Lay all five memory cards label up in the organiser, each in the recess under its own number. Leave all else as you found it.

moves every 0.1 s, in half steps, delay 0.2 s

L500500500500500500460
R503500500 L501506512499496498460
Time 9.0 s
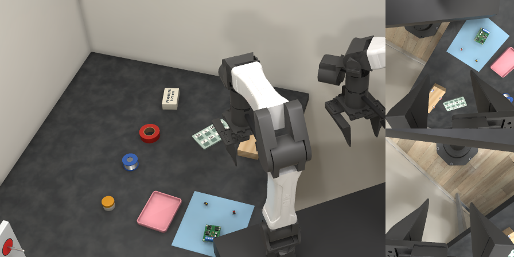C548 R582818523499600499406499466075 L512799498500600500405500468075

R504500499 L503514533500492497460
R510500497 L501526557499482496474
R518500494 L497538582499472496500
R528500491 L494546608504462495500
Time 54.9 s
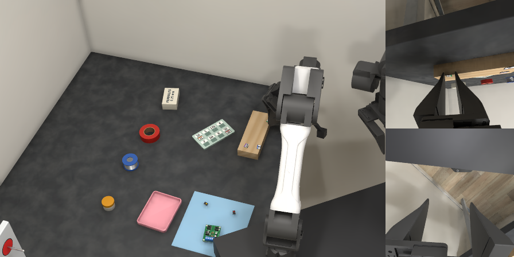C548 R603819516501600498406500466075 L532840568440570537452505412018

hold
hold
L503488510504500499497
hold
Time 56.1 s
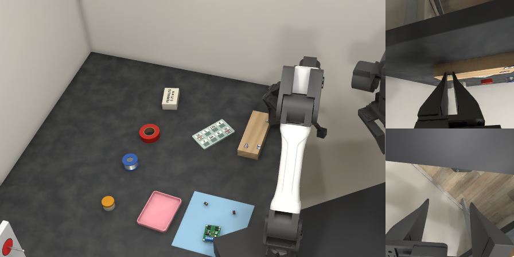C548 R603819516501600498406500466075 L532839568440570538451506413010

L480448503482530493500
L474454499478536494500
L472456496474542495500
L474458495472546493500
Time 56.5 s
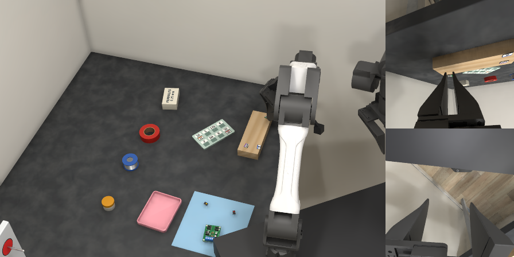C548 R603819516501600498406500466075 L530835568445574539444501417010

L472458493472550493500
L471458495472552493500
L470460493475552494500
L470462493475554494500
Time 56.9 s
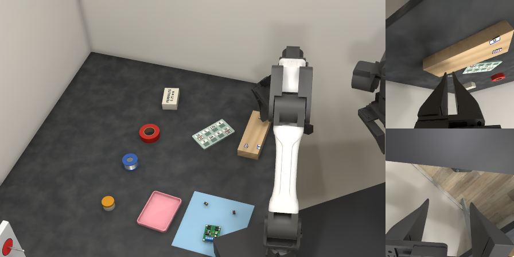C548 R603819516501600498406500466075 L525834566452580537431492428010

L470464493478554494500
L470466493478556494500
L468468494481556495500
L466470495481558495500
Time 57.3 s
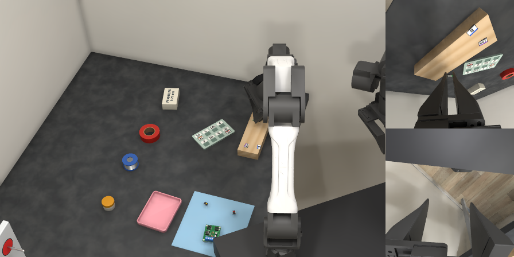C548 R603819516501600498406500466075 L520833564461585535418485445010

L466488491478558491500
L466506488476558491500
L466510488477558490500
L466510488478558491500
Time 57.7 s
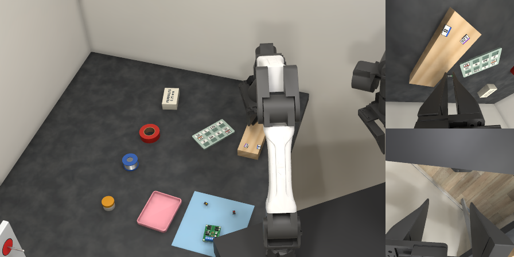C548 R603819516501600498406500466075 L514834562471590533408482466010

L467510490480560490500
L466510491483560491500
L467510493484560489500
L465510494487560490500
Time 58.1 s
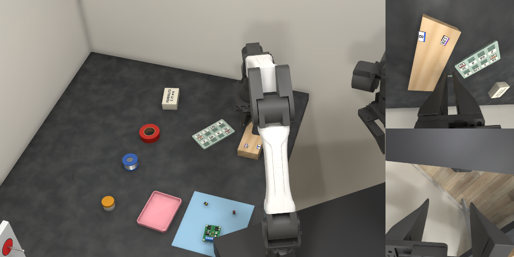C548 R603819516501600498406500466075 L509834560481593531402483489010

L465512494489560488500
L466512495492560489500
L466514495494560489500
L468514497496560488500
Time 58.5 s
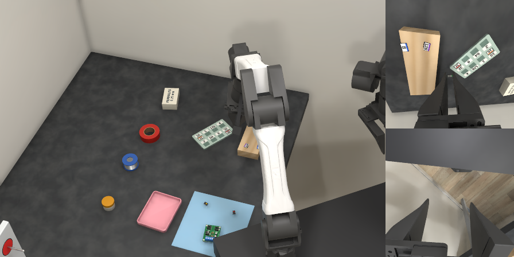C548 R603819516501600498406500466075 L503834559491595531402487513010

L470518497497560490500
L470520497499560488500
L472524499500560487500
L472526499500558487500
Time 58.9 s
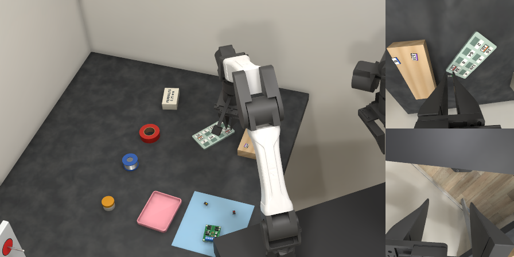C548 R603819516501600498406500466075 L498834559501595532407490535010

L473528501503558488500
L474528499505558486500
L477530500508556487500
L478530501509556486500
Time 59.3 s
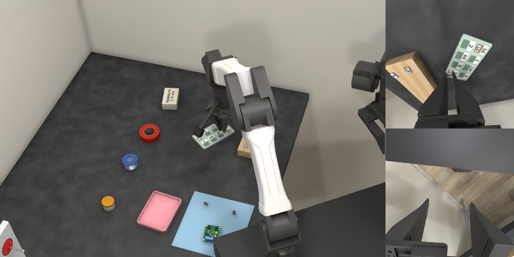C548 R603819516501600498406500466075 L494837558512594531417493555010

L480528503512554486500
L481526505515552486500
L484524505513546488500
L488522504512538489500
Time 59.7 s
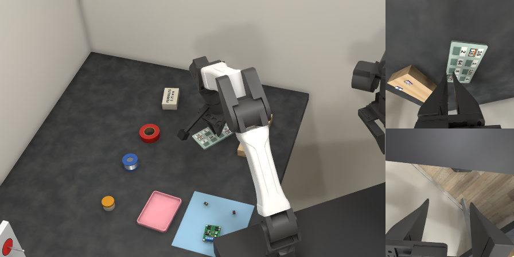C548 R603819516501600498406500466075 L490840558523592531430494571010

L491518504508528491500
L495516504507520492500
L497514502
hold
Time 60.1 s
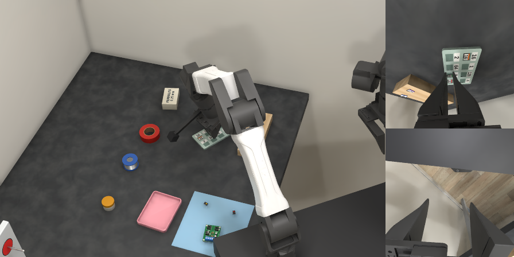C548 R603819516501600498406500466075 L487841558530590532440492579010

L501510502500504497500
L501510502499502498500
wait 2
L486506505502502509500
L476504508502504516500
L482504506501502512500
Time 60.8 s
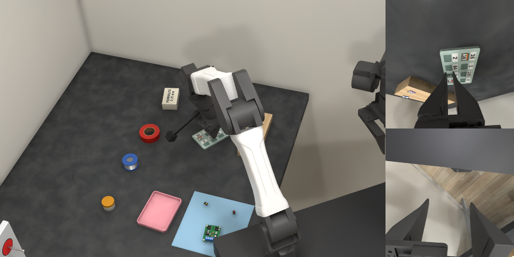C548 R603819516501600498406500466075 L487841558531590532442491581010

L491504502499502506500
L497504500500500500500
L500502500
hold
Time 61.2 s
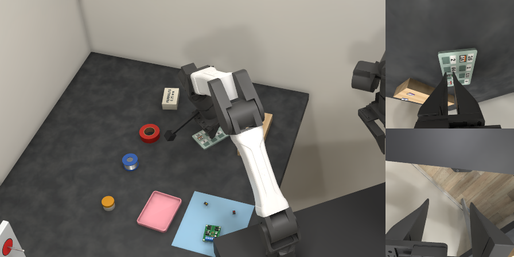C548 R603819516501600498406500466075 L486842558528590532442489581010

hold
L504516495496500498500
L506528491493500498500
L507532490
L506536488492500496500
L506538488
L505536486492500496500
L506534488492500496500
L504532489
L506532488
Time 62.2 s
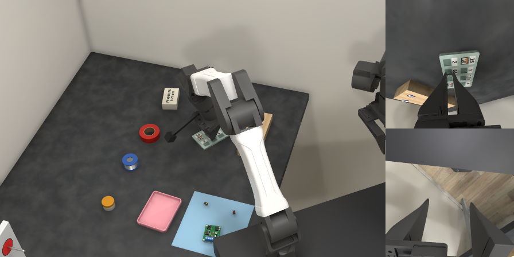C548 R603819516501600498406500466075 L487844557529591530442491581010

L506528491493500498500
L504512495497500500500
L501498502500500500500
L500494503501500502500
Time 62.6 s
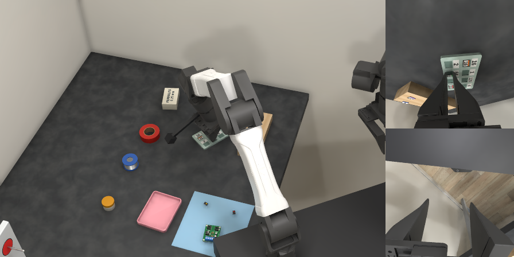C548 R603819516501600498406500466075 L487844557529591530442492581010

hold
hold
L500510497497500500500
L504524492496500498500
L504528489493500498500
L504530489
L504530489
L506532488492500496500
hold
L504528489493500498500
L502512496497500500500
L500494500501500502500
L500492503
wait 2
L498494501501500502503
hold
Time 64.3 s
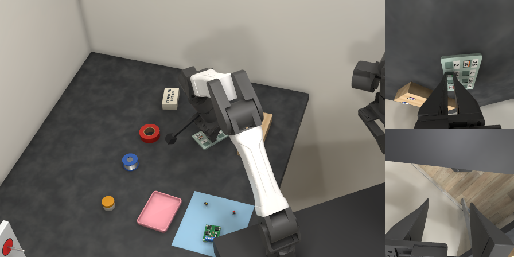C548 R603819516501600498406500466075 L487844557529591530442492581010

L498492501
L498488504504500502500
L498480507
L496468508508500504500
L494458512511500504500
L494456512
hold
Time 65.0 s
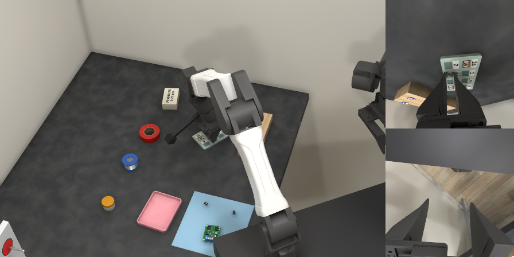C548 R603819516501600498406500466075 L487844557529591530442492581013

hold
hold
L496456511509500506540
L496438515513498508540
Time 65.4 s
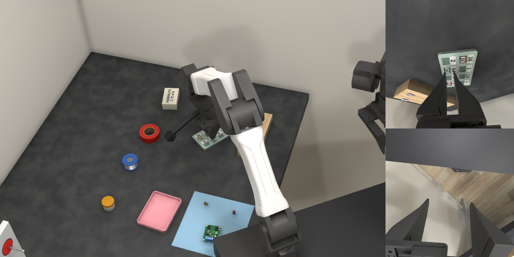C548 R603819516501600498406500466075 L486841558528590532442490581013

L498426517512496509540
L499420516510490510520
L506430508503484510500
L517452499494478509500
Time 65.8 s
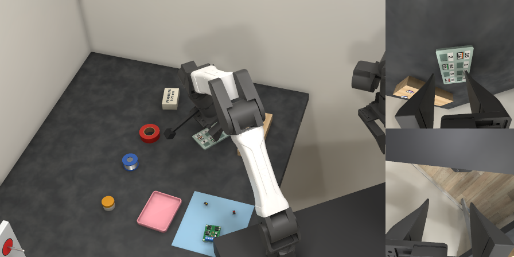C548 R603819516501600498406500466075 L486836560527590535442486580059

L529486485482472506500
L537514477472466503500
L541520471470462503500
L540518470470458503500
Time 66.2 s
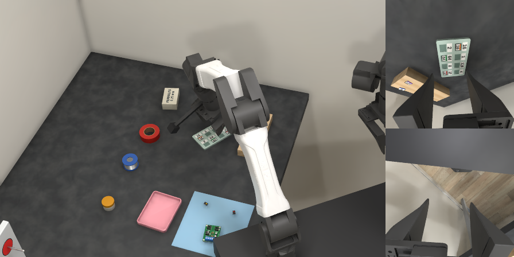C548 R603819516501600498406500466075 L489834559522592534436487576059

L538514471471456505500
L539512473472456506500
L539512473472454509500
L539512475473454511500
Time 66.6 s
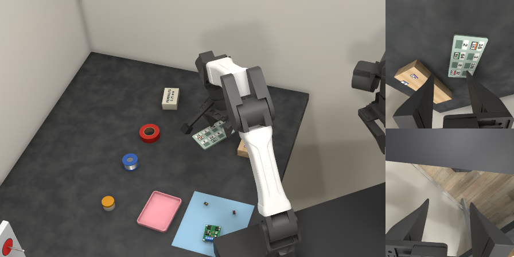C548 R603819516501600498406500466075 L495835556516595526425494566059

L539514475476456511500
L538516474477456513500
L537520472477456513500
L535524471478458514500
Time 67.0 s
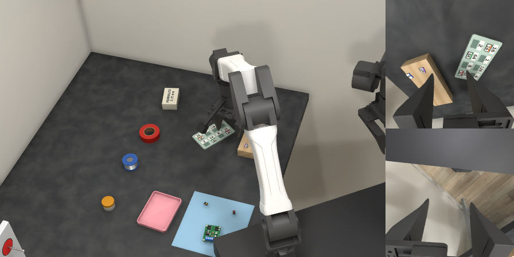C548 R603819516501600498406500466075 L501835554509598520415497553059

L531528471478462514500
L526528475481468512500
L520526480484476509500
L514522485488482507500
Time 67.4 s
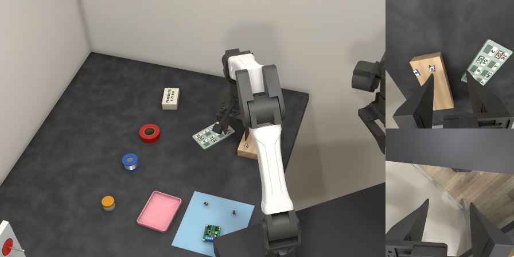C548 R603819516501600498406500466075 L506837551502599513408496540059

hold
hold
L502510496494496502500
L502508499497498500500
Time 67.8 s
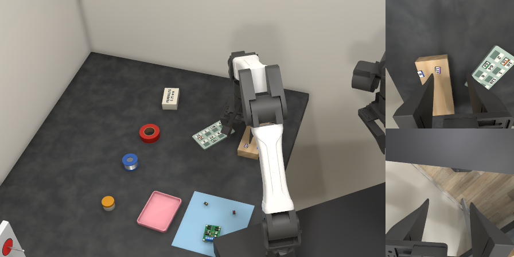C548 R603819516501600498406500466075 L508839550499599510406496534059

L502506499
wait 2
L503506498499494498500
L504504499499488498500
L504504499499490498500
L503504500500496500500
hold
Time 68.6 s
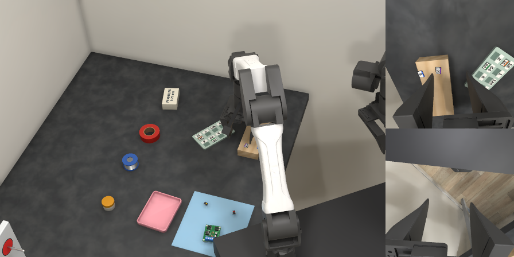C548 R603819516501600498406500466075 L508839550499599510405496532059

hold
L501516494494500499500
L502526489492500499500
L503530488
L503534488
L502534486489500498500
L502534486
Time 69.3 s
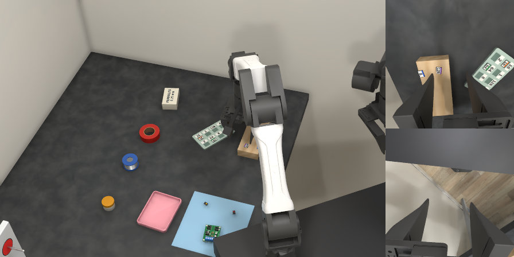C548 R603819516501600498406500466075 L508839549499600510405496532059

L502532486
L503528490492500499500
L502510496497500500500
L501496502500500500500
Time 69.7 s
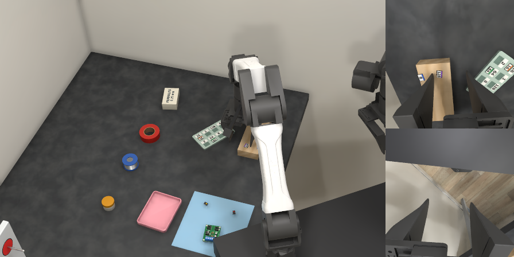C548 R603819516501600498406500466075 L508841549500600508405497532059

L501492504503500500500
hold
hold
L501494502503500500464
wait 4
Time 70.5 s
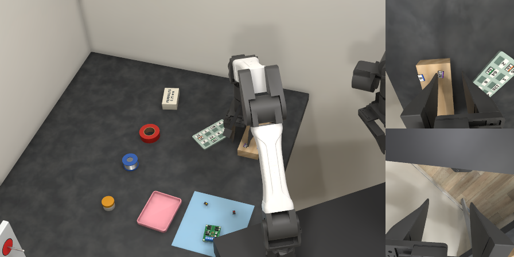C548 R603819516501600498406500466075 L508841549500600508405497532024

hold
L501494502503500500489
hold
hold
hold
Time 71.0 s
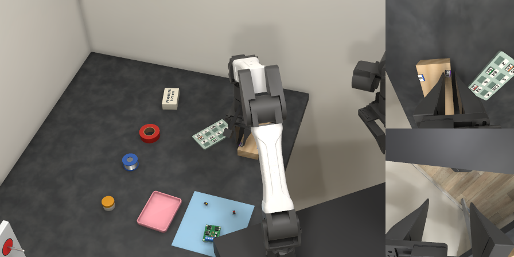C548 R603819516501600498406500466075 L508841549500600508405497532012

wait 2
L498500501500506500500
L497504500498512501500
L498504501498510501500
L500504500498506501500
L500504500500502500500
hold
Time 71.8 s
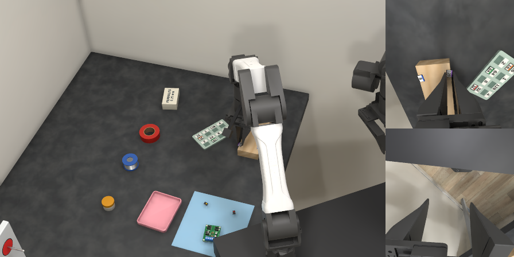C548 R603819516501600498406500466075 L508841549500600508406497534012

hold
L512480509509500498513
L523458517516500498500
L541450517518500497500
L558450514518498497500
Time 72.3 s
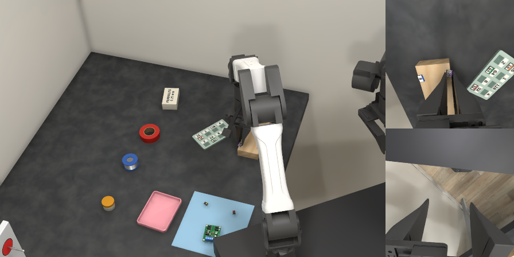C548 R603819516501600498406500466075 L508841549500600508406497534024

L576460505515498494500
L588480493510496493500
L582496483
L567502482501496494500
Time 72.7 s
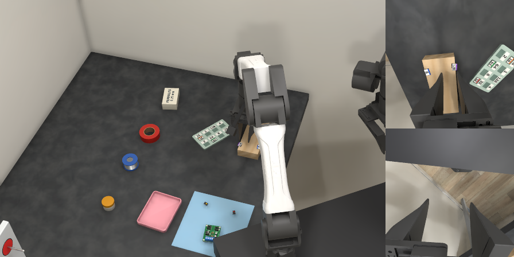C548 R603819516501600498406500466075 L514836550500599513406496534025

L544498489
hold
L509486506506498498500
L499488506506498501500
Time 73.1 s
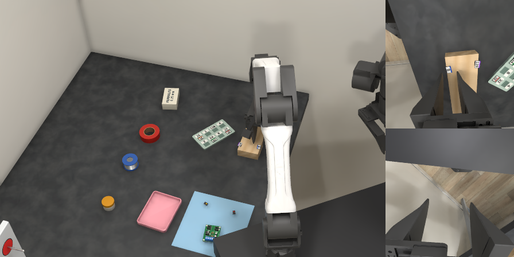C548 R603819516501600498406500466075 L523839546502599510406498535025

L498488504
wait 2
L491494502502504506500
L486502501499506508500
L488504501499504506500
L496504501500502503500
hold
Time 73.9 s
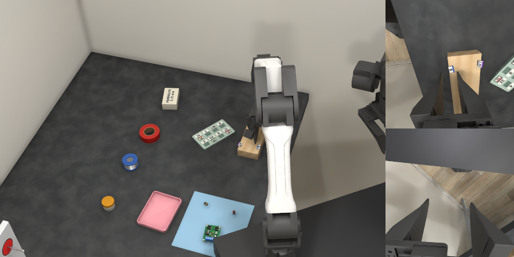C548 R603819516501600498406500466075 L522839546501599510406497535025

hold
L499512496496500501500
L500522493493500500500
L500526490
L500528490490500500500
L499530488
L500528490
L500526490493500500500
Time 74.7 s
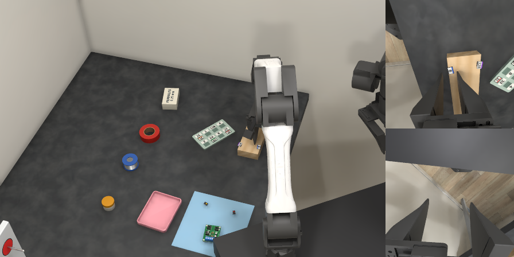C548 R603819516501600498406500466075 L522840546501600509406498535025

hold
L500508497497500500500
L500494503501500502500
L501492504503500500500
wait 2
L500494503503500500487
hold
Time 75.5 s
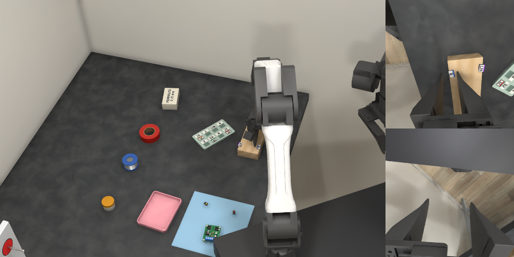C548 R603819516501600498406500466075 L523841545501600507406498535025

hold
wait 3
L502480509507498502511
L502468513511496504500
L502460516515490506500
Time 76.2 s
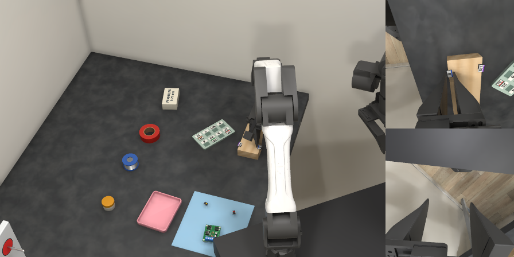C548 R603819516501600498406500466075 L522841545500600508406498535012

L502456516517484509500
L501454514520476513500
L503460510521466514500
L504468505519456515500
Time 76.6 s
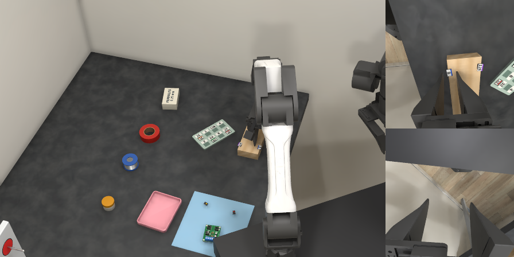C548 R603819516501600498406500466075 L522839546499599510405495532023

L504474499519448515500
L504476499521444517500
L506476501523442517500
L505476504525440516500
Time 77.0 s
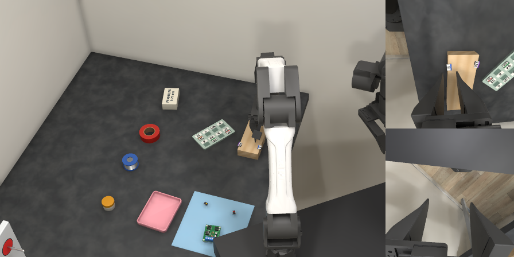C548 R603819516501600498406500466075 L523836546491599515402489516023

L505476506528440517500
L505478506529440515500
L503480508529440515500
L503480508531440514500
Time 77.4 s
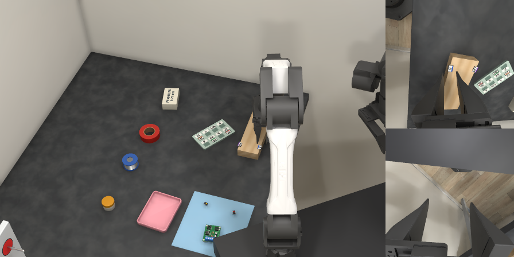C548 R603819516501600498406500466075 L524835545481597518402482492023

L503480510534440515500
L503480510535440513500
L501480512538440514500
L501478512540442513500
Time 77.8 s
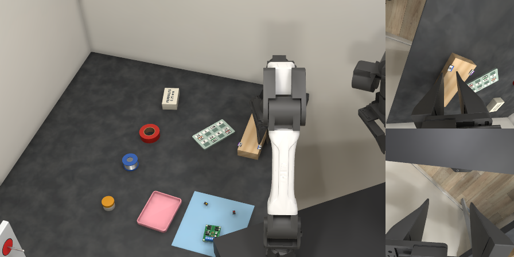C548 R603819516501600498406500466075 L525835544471594520408478467023

L501480514540442513500
L499480516541444511500
L498480517542444513500
L496480518544446512500
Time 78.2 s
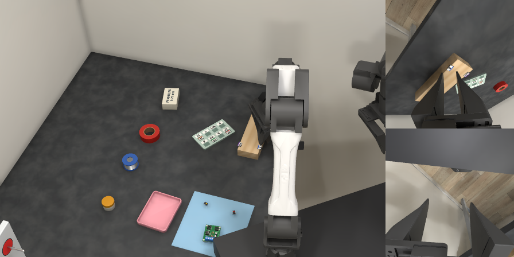C548 R603819516501600498406500466075 L525834544461589523419479445023

L495482516544446512500
L493482518546446511500
L492486516546448511500
L491502512542450513500
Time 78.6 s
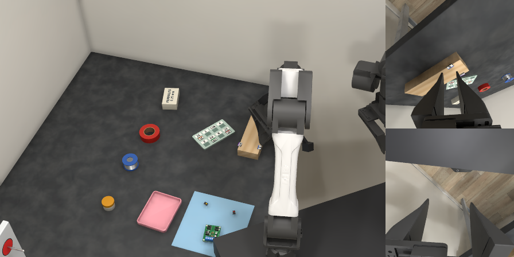C548 R603819516501600498406500466075 L526835544452584525435485426023

L491518504538452514500
L490520503538454514500
L488518504537456512500
L490516503534462512500
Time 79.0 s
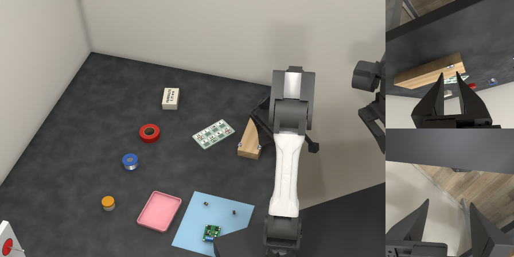C548 R603819516501600498406500466075 L525836545443578526452494413023

L490514503528468511500
L491514502522476509500
L493514498516482508500
L495516496
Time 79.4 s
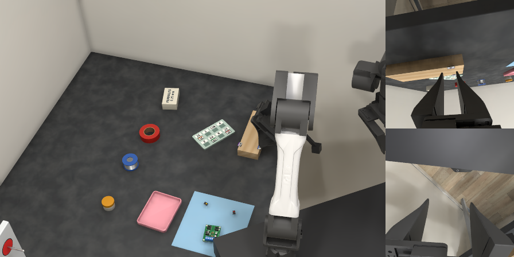C548 R603819516501600498406500466075 L524837545436573527466505406023

L495516494504494505500
L496512495
L498508497500498503500
L498506497
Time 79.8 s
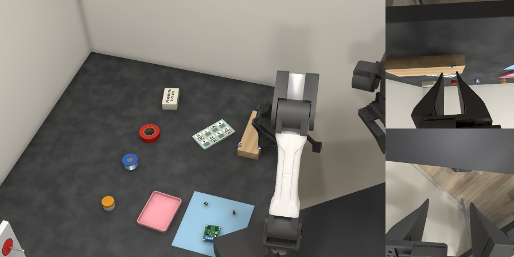C548 R603819516501600498406500466075 L524837545435571527471509405023

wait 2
L504518495498496497500
L510530493497494492500
L506532491494496495500
L500534487492498499500
L500530487490500500500
L500524490491500502500
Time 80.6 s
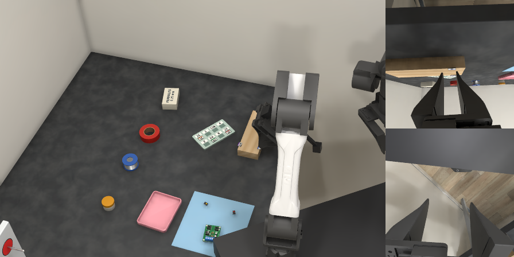C548 R603819516501600498406500466075 L524839545435571525472509404023

L500522490
L500524490491500502500
L498522491
L498520491
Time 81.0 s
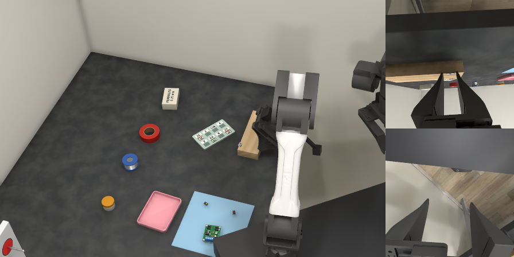C548 R603819516501600498406500466075 L524841544434572524472507404023

L500506497497500500500
L501494502502500499500
L502490503
hold
hold
L502492503502500499494
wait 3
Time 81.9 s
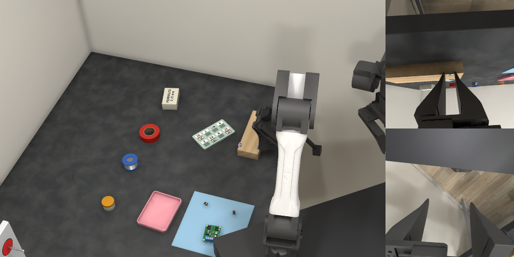C548 R603819516501600498406500466075 L524840544434571524472507404017

hold
hold
L502494503502500499496
hold
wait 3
